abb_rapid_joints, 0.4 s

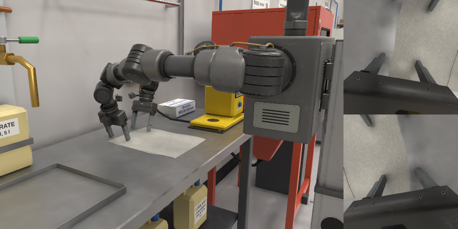R joints 95 0 -131 40 -44 46 59, 698 -79 16, -1 34 -94, 100 0 -1, 81. L joints 93 -1 -127 36 -50 45 55, 696 70 16, -1 -34 -94, -100 0 1, 82. Torso joints 744. Camera -139 979 405, 52 -82 -24, -85 -53 0
T_ROB_R: MoveAbsJ [94.5,-0.1,-131.0,39.8,-44.2,46.5,59.4], vmax, fine, tool0;
T_ROB_R: g_MoveTo 80.6;
T_ROB_L: MoveAbsJ [93.1,-1.4,-126.8,36.5,-50.2,44.9,54.5], vmax, fine, tool0;
T_ROB_L: g_MoveTo 81.8;
Set_torso [743.8];

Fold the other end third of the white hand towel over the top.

T_ROB_R: MoveAbsJ [94.6,1.3,-129.1,43.2,-44.7,43.6,59.6], vmax, fine, tool0;
T_ROB_R: g_MoveTo 54.4;
T_ROB_L: MoveAbsJ [93.0,0.2,-124.4,40.0,-50.8,41.6,54.7], vmax, fine, tool0;
T_ROB_L: g_MoveTo 54.3;
